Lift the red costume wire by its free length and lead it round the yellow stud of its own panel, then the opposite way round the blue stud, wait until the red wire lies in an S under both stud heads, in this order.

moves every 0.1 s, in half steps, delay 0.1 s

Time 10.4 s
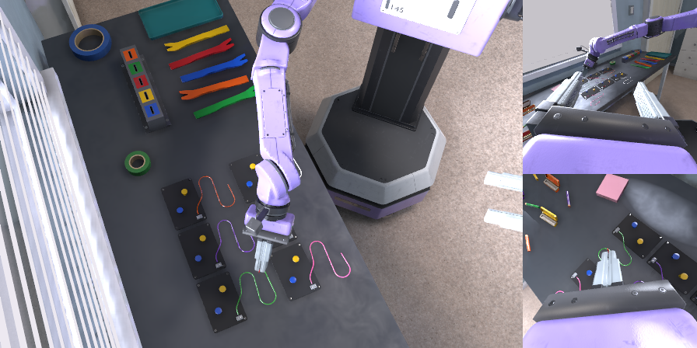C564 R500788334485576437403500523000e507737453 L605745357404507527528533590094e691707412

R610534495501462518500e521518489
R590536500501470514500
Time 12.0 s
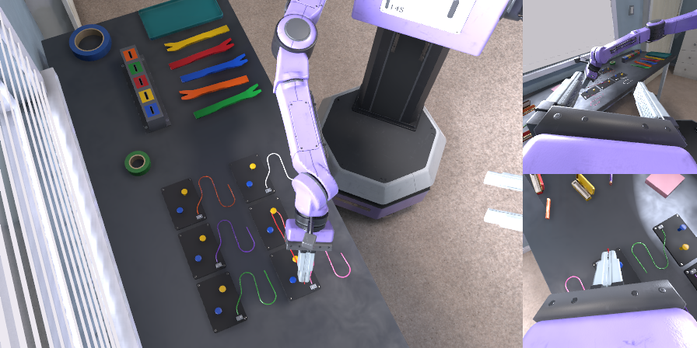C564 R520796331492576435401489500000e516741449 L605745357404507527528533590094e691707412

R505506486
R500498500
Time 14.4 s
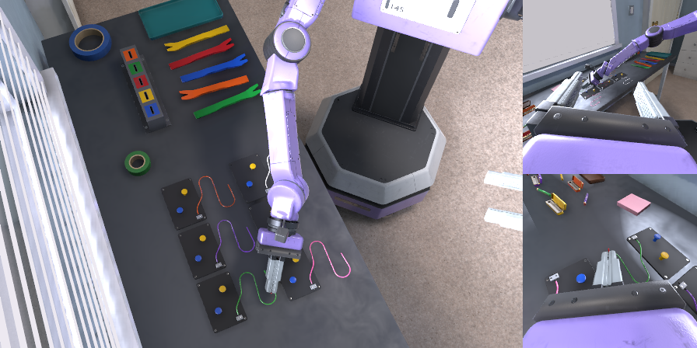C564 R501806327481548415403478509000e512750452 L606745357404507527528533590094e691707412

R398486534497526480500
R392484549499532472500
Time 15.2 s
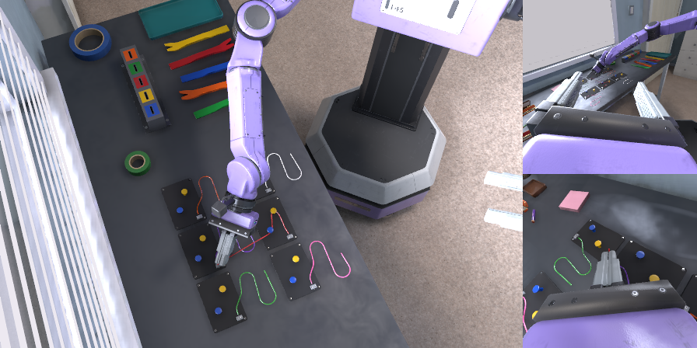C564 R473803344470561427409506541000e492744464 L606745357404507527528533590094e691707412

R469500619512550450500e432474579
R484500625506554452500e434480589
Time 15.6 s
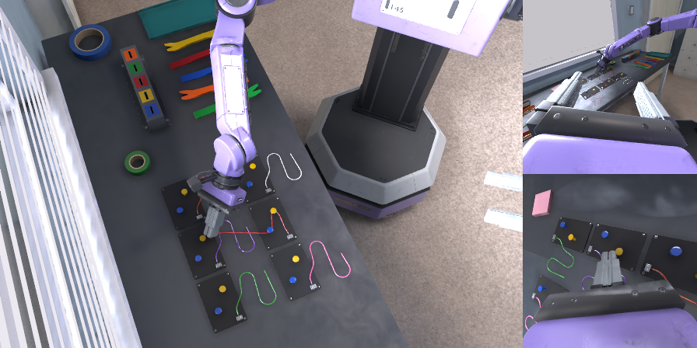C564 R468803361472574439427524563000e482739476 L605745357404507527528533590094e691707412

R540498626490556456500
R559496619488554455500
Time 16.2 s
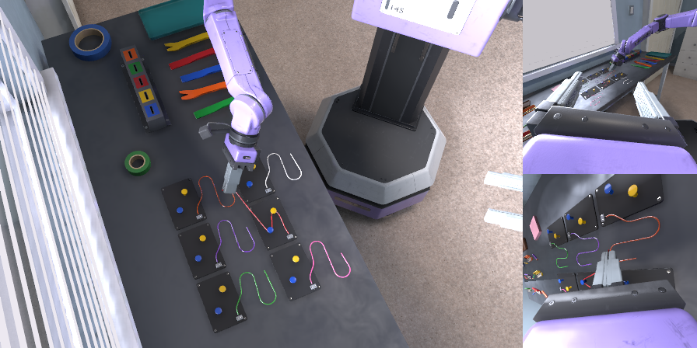C564 R479802388474578443472550582000e472737497 L606745357404507527528533590094e691708412

R584510542496530466500e497514514
R571512529497522474500e500510502
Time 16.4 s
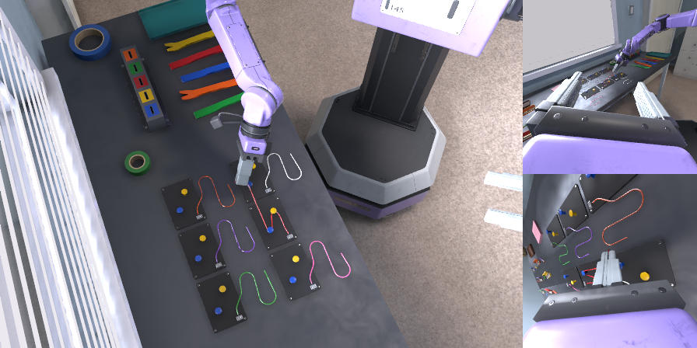C564 R487803392477579443487555582000e471738500 L606745357404507527528533590094e691707412

R547508518499514482500
hold
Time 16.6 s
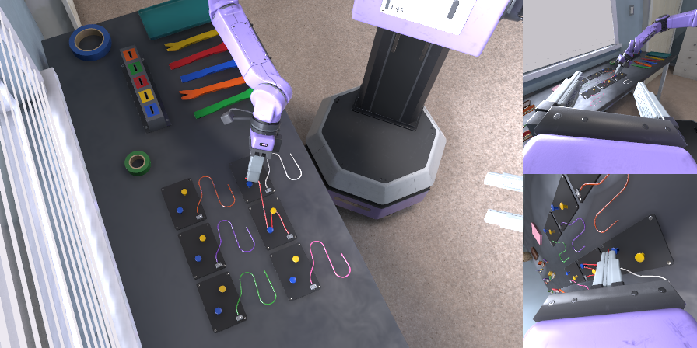C564 R493803395479580444497557582000e471739500 L606745357404507527528532590094e691707412

hold
hold
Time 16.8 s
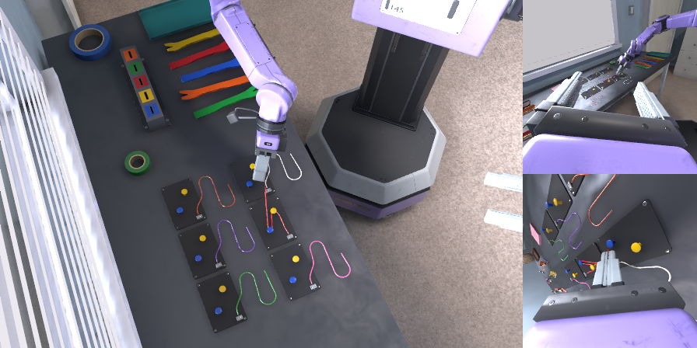C564 R496804395481580444501557582000e471739500 L606745357404507527528532590094e691707412

hold
R486498505502500502500
R470496503502502504500
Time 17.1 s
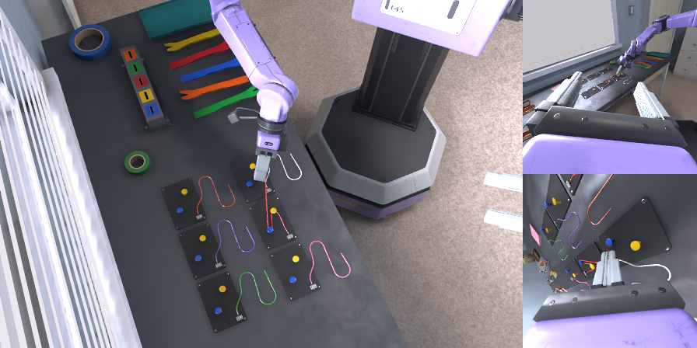C564 R496804395481580444502558582000e471739500 L605745357404507527528532590094e691707412

R450494496502502506500
R436492491502502508500
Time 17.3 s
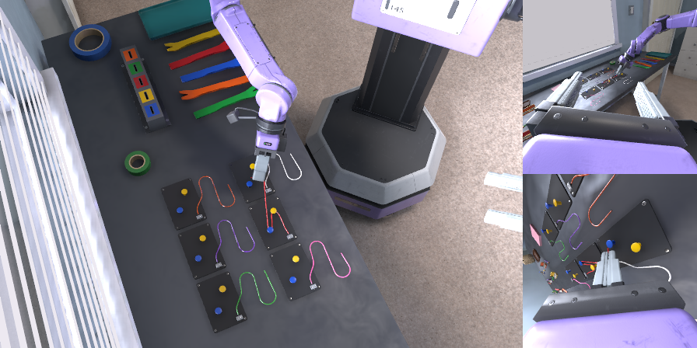C564 R495804395480580444502557582000e471739500 L605745357404507527528532590094e691707412

R431494483502502508500
R429498477502502508500
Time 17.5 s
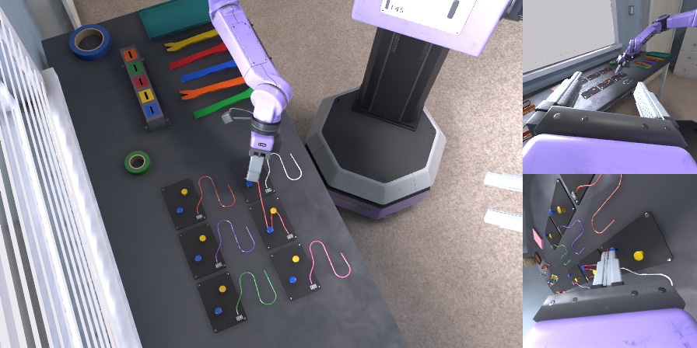C564 R491804394479580444501557582000e471738500 L605745357404507527528532590094e691707412

R435506473
R445514474502502504500
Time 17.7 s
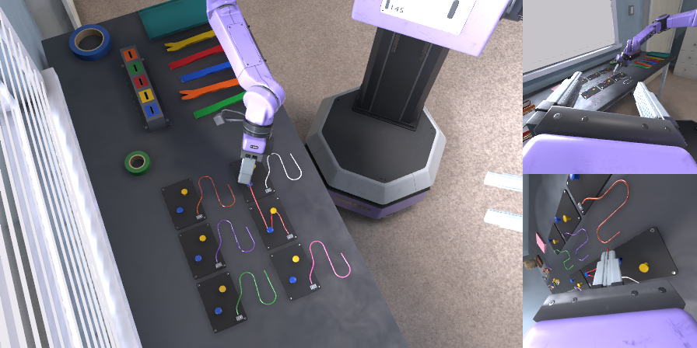C564 R487803393477580444500557582000e471738500 L605745357404507527528533590094e691707412

R457522478502502504500
R467526483
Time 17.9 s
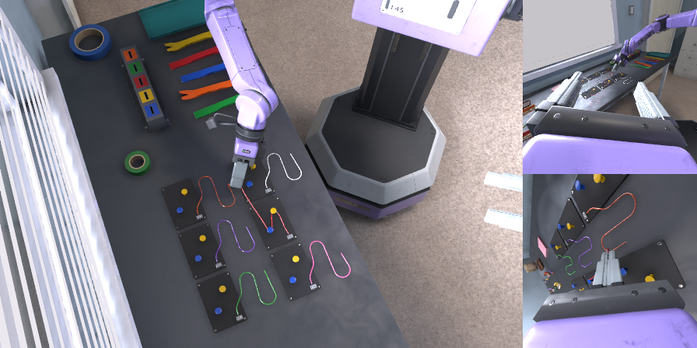C564 R482804391476580445500557582000e472738498 L606745357404507527528533590094e691707412

R476520491
R486512495
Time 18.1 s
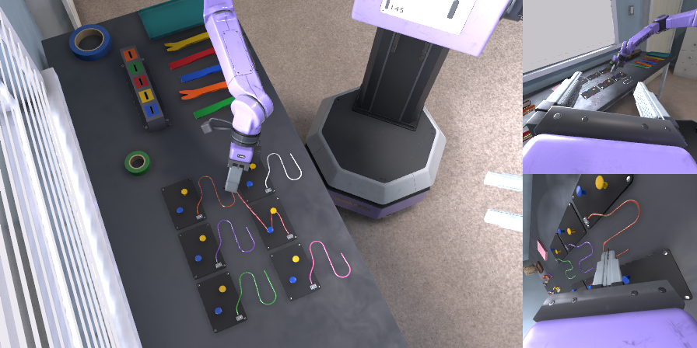C564 R478806388475580445500556583000e472738497 L606745357404507527528533590094e691707412

Re500506502
hold
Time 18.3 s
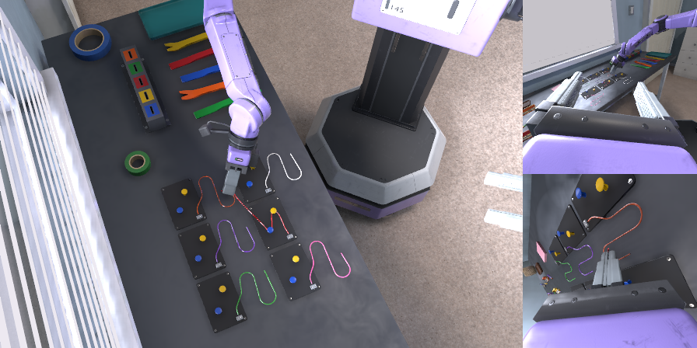C564 R477807387475580445499556583000e472739496 L606745357404507527528533590094e691707412

R496502504
hold
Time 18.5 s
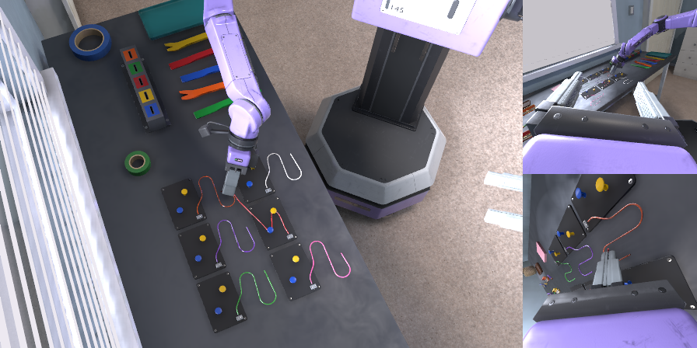C564 R477807387475580445499556583000e472739496 L606745357404507527528533590094e691707412

R496500504502502500514
R496500504
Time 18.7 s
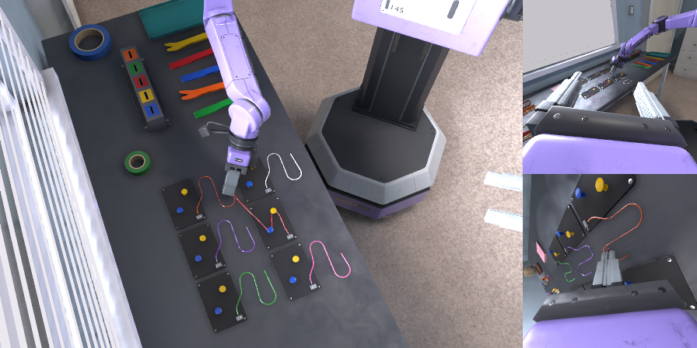C564 R477808387475580445499556583000e472740496 L606745357404507527528533590094e691707412

hold
hold
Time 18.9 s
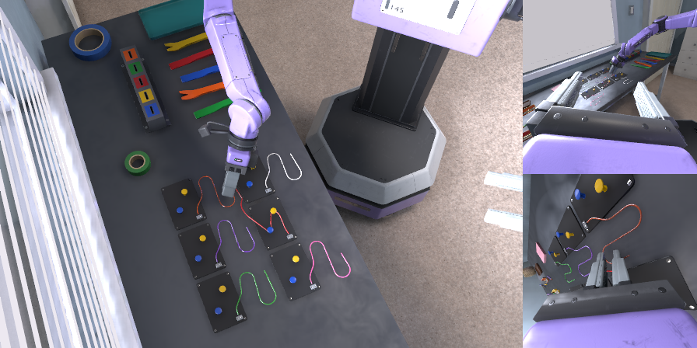C564 R477808388474580446500556583014e472740496 L605745357404507527528533590094e691707412

R500498500 L500500500
R498488502
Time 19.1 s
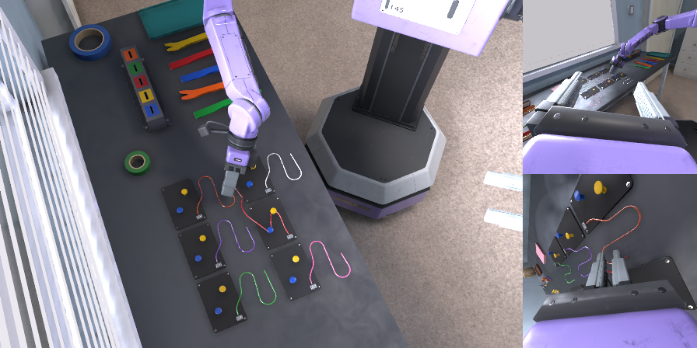C564 R476808388474580446500556583014e472739496 L605745357404507527528533590094e691707412

R500470504500502502506
R503442514
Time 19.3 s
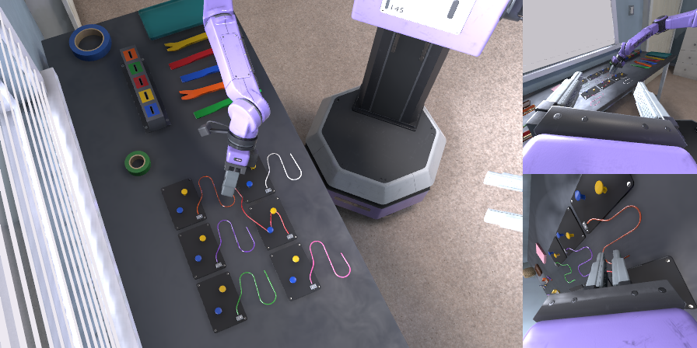C564 R476807388474580446500556583014e472739496 L605745357404507527528533590094e691707412

R511416527500502500519
R520390543500500500500e486470547
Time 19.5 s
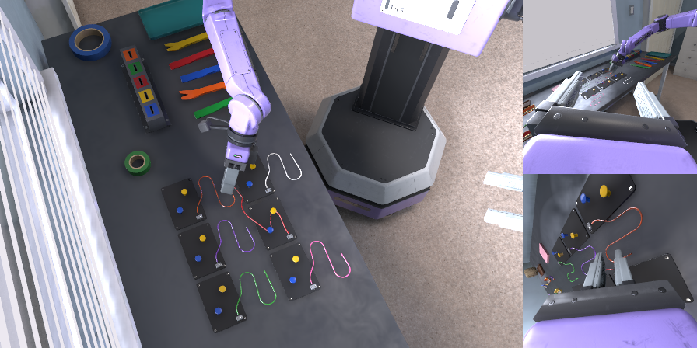C564 R476804388473580446500556583020e472738497 L605745357404507527528533590094e691707412

R528374555500500500520
R531370563
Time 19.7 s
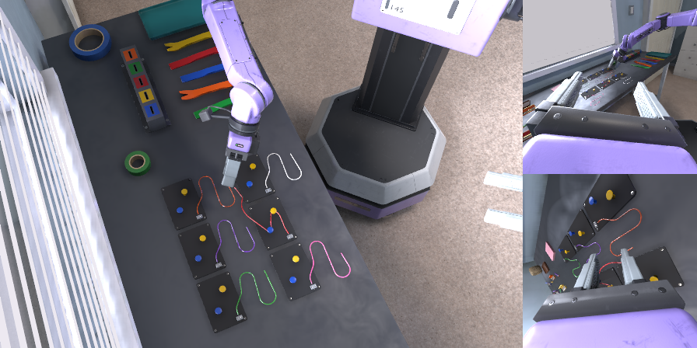C564 R478794392473580446500556583054e471735500 L605745357404507527528533590094e691707412

R531376563
R528396555
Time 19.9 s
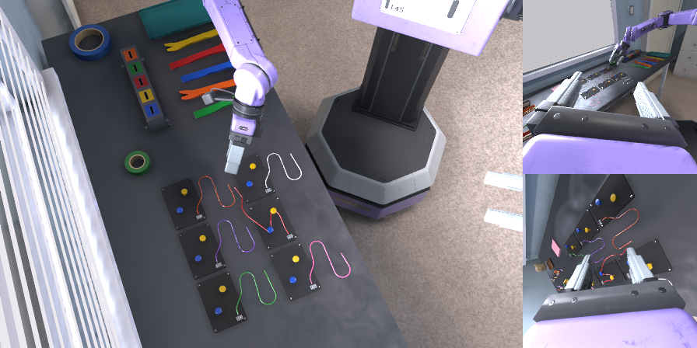C564 R481784397473580446500556583060e470733505 L605745357404507527528533590094e691707412

R522420543
R513450527
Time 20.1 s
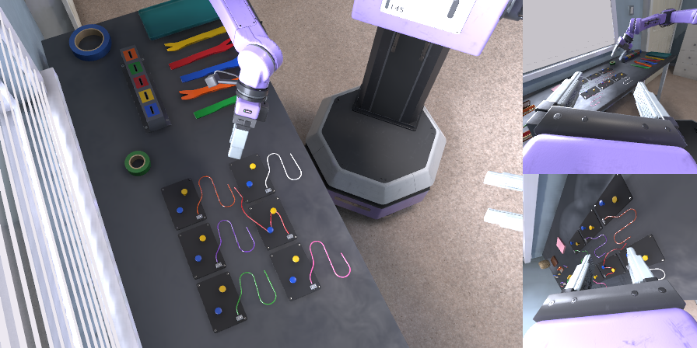C564 R482777400473580446500556583060e470730509 L605745357404507527528533590094e691707412

hold
hold
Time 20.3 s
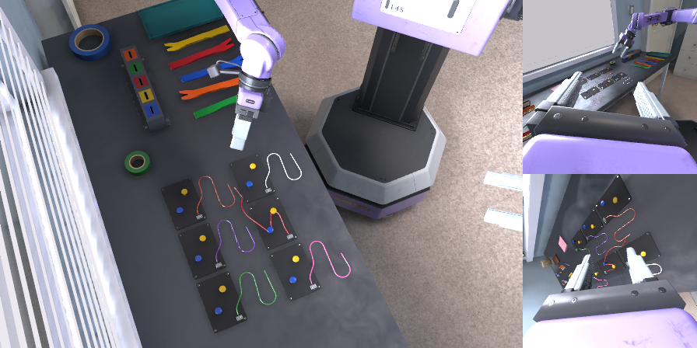C564 R484771403473580446500556583060e470729512 L605745357404507527528533590094e691707412

hold
hold
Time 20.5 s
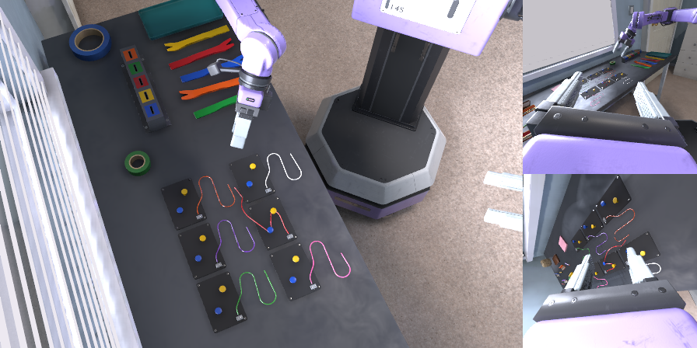C564 R484771403473580446500556583060e470729512 L605745357404507527528533590094e691707412

hold
hold
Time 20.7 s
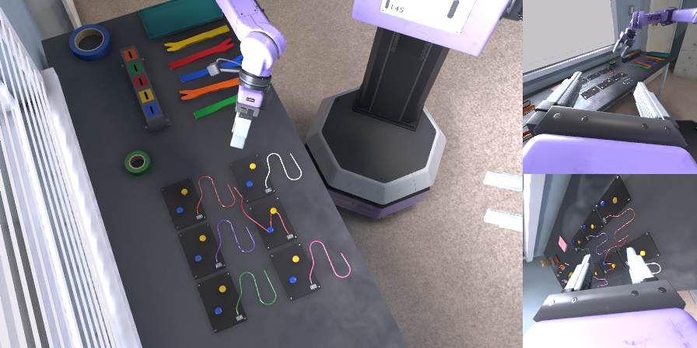C564 R484771403473580446500556583060e470729512 L605745357404507527528533590094e691707412

hold
hold
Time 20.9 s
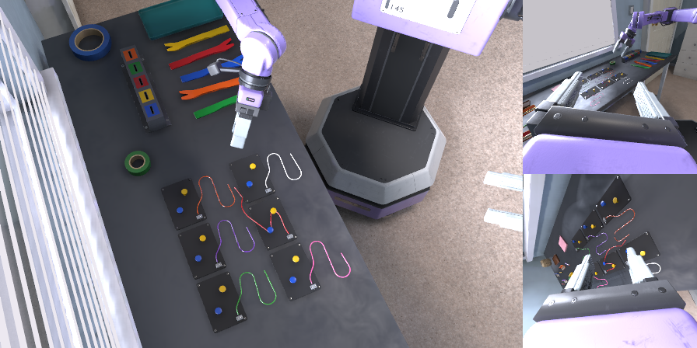C564 R484771404473580446500556583060e470729512 L605745357404507527528533590094e691707412

hold
hold
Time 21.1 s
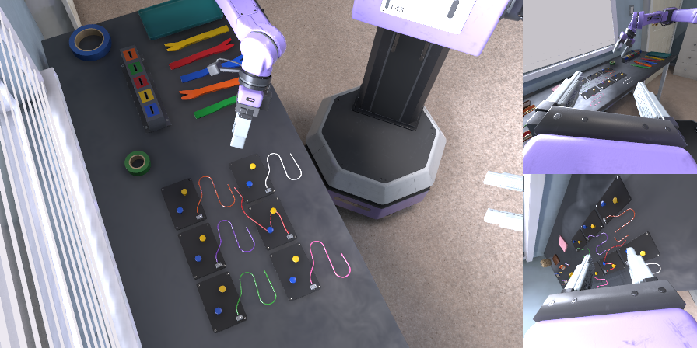C564 R484771403473580446500556583060e470729512 L605745357404507527528533590094e691707412

hold
hold
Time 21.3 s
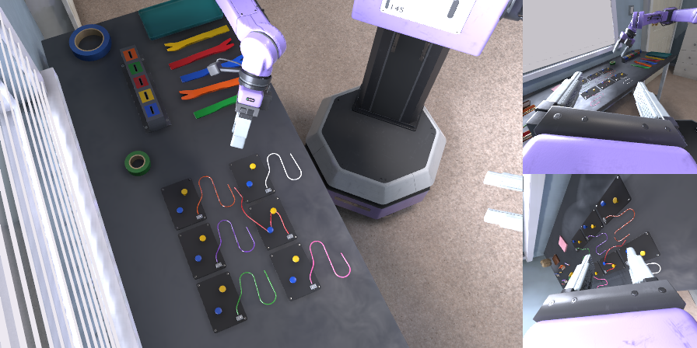C564 R484771403473580446500556583060e470729512 L605745357404507527528533590094e691707412

hold
hold
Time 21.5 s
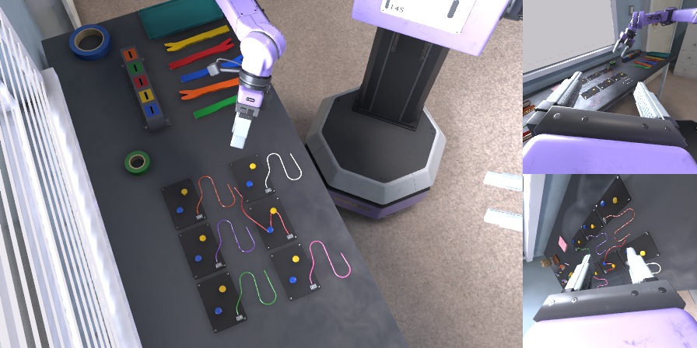C564 R484771403473580446500556583060e470729512 L605745357404507527528533590094e691707412

hold
hold
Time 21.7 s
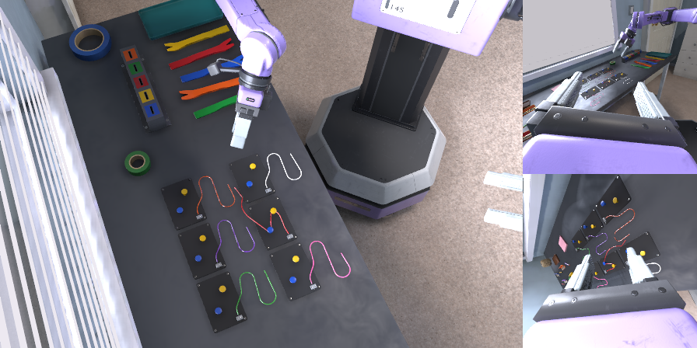C564 R484771403473580446500556583060e470729512 L605745357404507527528533590094e691707412

hold
hold
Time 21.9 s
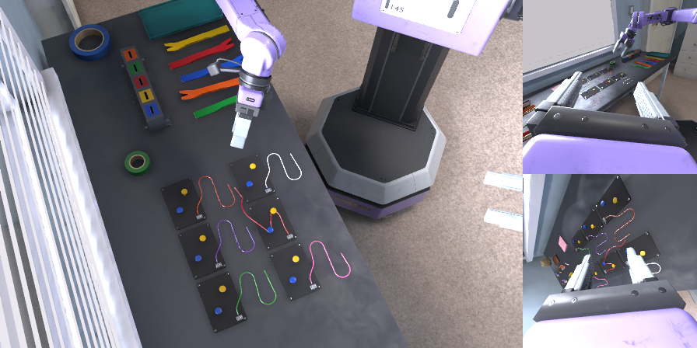C564 R484771403473580446500556583060e470729512 L605745357404507527528533590094e691707412

hold
hold
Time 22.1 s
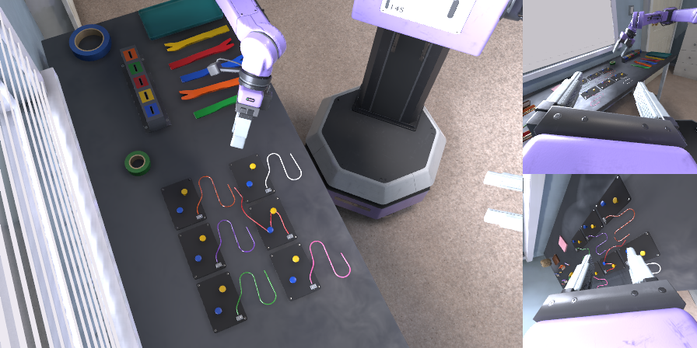C564 R484771403473580446500556583060e470729512 L605745357404507527528533590094e691707412

hold
hold
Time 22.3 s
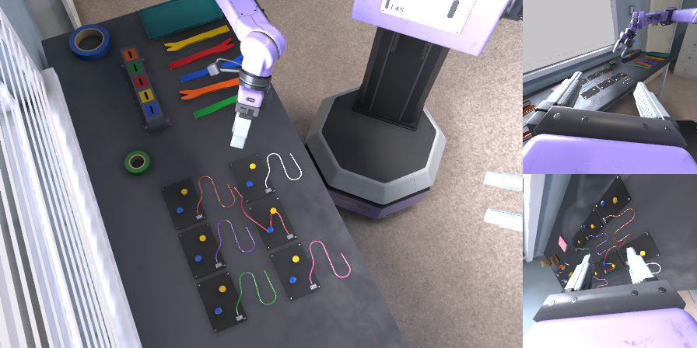C564 R484771403473580446500556583060e470729512 L605745357404507527528533590094e691707412

hold
hold
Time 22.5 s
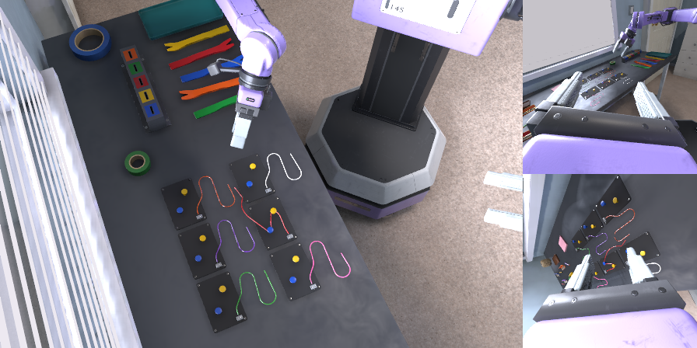C564 R484771403473580446500556583060e470729512 L605745357404507527528533590094e691707412

hold
hold
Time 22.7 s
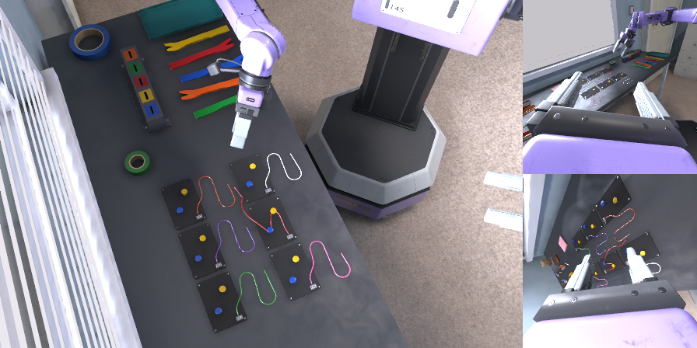C564 R484771403473580446500556583060e470729512 L605745357404507527528533590094e691707412

done
